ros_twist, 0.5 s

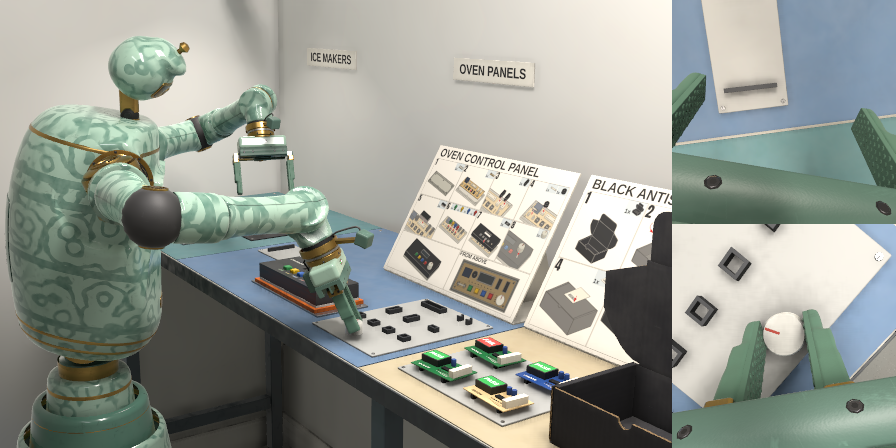R 499 -416 32, 39 -11 -91, -28 -96 -1, 29. L 404 194 153, 3 -42 -91, -100 -7 0, 110. Base. Camera 228 -1875 556, 16 96 -23, 99 -16 0

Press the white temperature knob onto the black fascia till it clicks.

right_twist: {linear: {x: -0.021, y: 0.107, z: 0.118}, angular: {x: 0.00, y: 0.01, z: -0.30}}
right_gripper: {position: 0.019}
left_twist: {linear: {x: 0.000, y: 0.000, z: 0.000}, angular: {x: 0.00, y: 0.00, z: 0.00}}
left_gripper: {position: 0.110}
cmd_vel: {linear: {x: 0.000, y: 0.000}, angular: {z: 0.000}}
